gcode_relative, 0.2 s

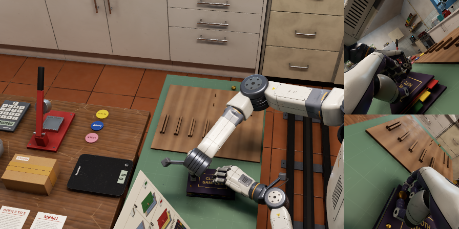R 550 -204 24, 0 -1 -100, 15 -99 1, 7, tips 17 32 106, 18 62 108, 6 45 63, -10 43 56, -22 42 51. L 444 -179 49, 63 -30 -71, -64 31 -70, 14, tips 15 -33 124, 21 -62 126, 4 -62 125, -12 -63 122, -28 -65 109. Base. Camera 378 761 1304, 17 -69 -71, -98 -20 -4

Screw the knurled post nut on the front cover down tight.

T1 G91 G1 X-0.6 Y0.6 Z1.0 A0.1 B0.4 C1.8 S10.8
T1 M100 (thumb) 0.1 -5.0 1.9
T1 M100 (index) 0.2 5.2 0.9
T2 G91 G1 X0.0 Y0.0 Z0.0 A0.0 B0.0 C0.0 S39.4
